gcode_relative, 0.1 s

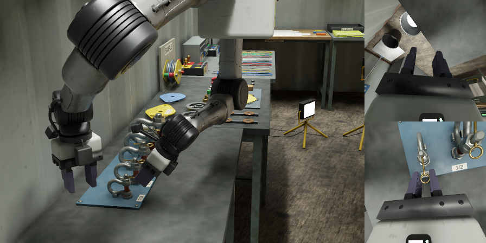R 243 119 73, 61 -4 -79, -6 -100 0, 20. L 316 366 170, -1 0 -100, -72 -70 1, 38. Base. Camera -77 1221 597, 18 -94 -31, -98 -18 -2

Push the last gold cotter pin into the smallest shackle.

T1 G91 G1 X5.5 Y-0.5 Z-0.9 A0.0 B0.0 C0.0 S0.2
